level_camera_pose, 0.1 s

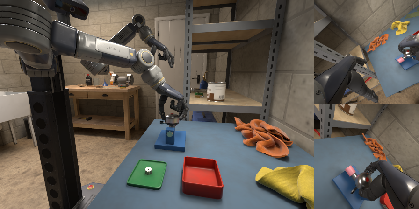R 57 171 565, -1 100 0, 99 1 15, 50, tips 16 15 124, 24 80 125, 6 79 125, -10 42 56, -22 42 51. L 15 -35 798, 0 100 0, -98 0 19, 96, tips 15 12 123, 23 -106 124, 6 -106 125, -10 -40 66, -21 -39 60. Base. Camera 279, 0 21 98, 100 1 0
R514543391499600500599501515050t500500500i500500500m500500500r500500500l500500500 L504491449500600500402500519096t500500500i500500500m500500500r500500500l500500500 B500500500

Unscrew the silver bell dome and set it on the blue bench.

R514543391499600500589501545035t503531493i499484498m500485496r500500501l501500501 L504491450r501500500
